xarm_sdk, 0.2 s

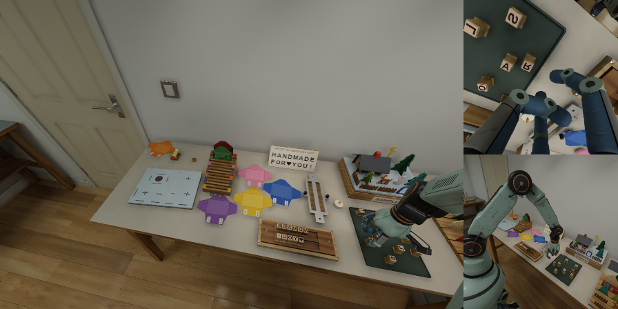R 393 -224 85, 1 0 -100, -3 100 0, 34, tips 0 29 102, 20 11 147, -20 12 147. Base. Head 11 44. Camera 52 225 737, 70 14 -70, 19 -98 0
arm.set_servo_cartesian([393.3, -224.4, 84.5, 179.9, 0.6, -178.2])
arm.set_gripper_position(201)
arm.move_thumb(0.0, 28.7, 101.9)
arm.move_index(20.1, 10.9, 146.8)
arm.move_middle(-19.7, 11.6, 147.0)
base.move(0.0, 0.0, 0.0)
head.move(10.9, 44.5)

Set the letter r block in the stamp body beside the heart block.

arm.set_servo_cartesian([400.0, -254.8, 69.5, 180.4, 0.2, -177.8])
arm.set_gripper_position(205)
arm.move_thumb(0.0, 28.8, 101.8)
arm.move_index(20.3, 10.9, 146.8)
arm.move_middle(-19.8, 11.8, 147.0)
base.move(-0.2, -0.1, 0.0)
